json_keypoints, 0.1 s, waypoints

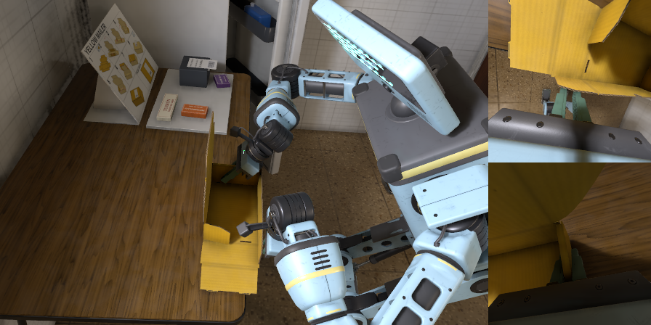R 550 -92 777, 62 1 -79, 1 -100 0, 9. L 431 170 800, 11 -29 -95, 0 -96 29, 12. Base. Camera 533 767 1577, -3 -76 -65, -100 -3 8
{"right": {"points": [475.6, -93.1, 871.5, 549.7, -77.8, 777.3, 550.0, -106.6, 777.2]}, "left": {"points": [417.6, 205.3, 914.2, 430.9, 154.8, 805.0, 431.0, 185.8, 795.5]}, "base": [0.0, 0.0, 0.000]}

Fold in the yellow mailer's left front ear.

{"right": {"points": [475.7, -93.5, 870.4, 550.1, -80.3, 776.3, 550.3, -105.3, 776.3]}, "left": {"points": [451.0, 203.0, 909.0, 469.5, 152.4, 800.6, 469.7, 183.4, 791.0]}, "base": [0.0, 0.2, 0.000]}
